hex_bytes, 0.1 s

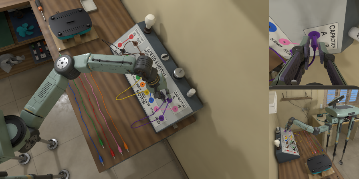R 241 842 331, 58 79 -22, 82 -56 13, 18. Base. Camera 1008, 9 91 40, 100 -10 0

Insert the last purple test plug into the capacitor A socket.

7FC8037FE7FF8097FEFF8800800800
